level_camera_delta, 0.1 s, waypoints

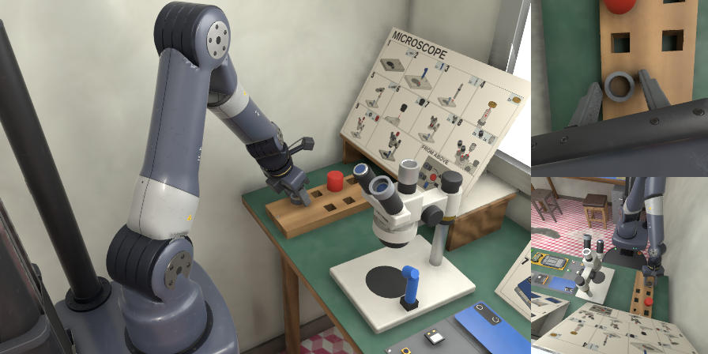R 37 726 953, 32 91 28, 65 1 -76, 51. Base. Camera 766, -3 57 82, 100 6 0

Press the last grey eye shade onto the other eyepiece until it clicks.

R499499500500501499460 B500500500
